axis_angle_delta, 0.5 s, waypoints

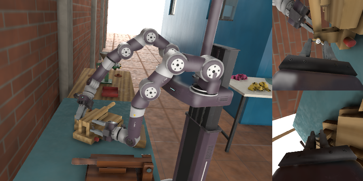R 596 -122 111, 41 57 -71, -47 -54 -70, 17. L 524 -34 106, 75 -67 0, 19 21 -96, 40. Base. Camera 676 906 683, -34 -87 -35, -94 32 10

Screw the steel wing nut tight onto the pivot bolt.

right position: 0.0 0.0 0.0; rotation: -0.52 -0.80 -0.31 0.1; gripper: 0.0
left position: -0.5 -0.5 0.5; rotation: 0.75 -0.66 -0.01 62.1; gripper: 1.2
base: 0.0 0.0 0.0
